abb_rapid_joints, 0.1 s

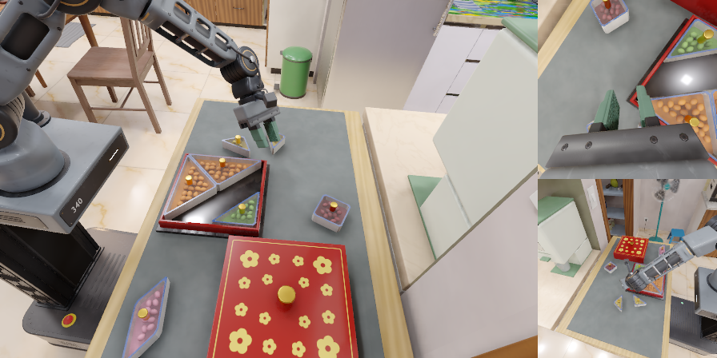R joints -30 41 90 -52 49 -73, 589 177 117, 46 -41 -79, -66 -75 1, 30. Torso joints 523. Camera 647 -380 599, -6 66 -75, 99 14 5
MoveAbsJ [-29.9,41.2,89.8,-51.5,48.7,-73.4], vmax, fine, tool0;
g_MoveTo 29.6;
Set_torso [522.7];

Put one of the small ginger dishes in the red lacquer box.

MoveAbsJ [-34.0,45.8,81.2,-48.2,51.8,-77.0], vmax, fine, tool0;
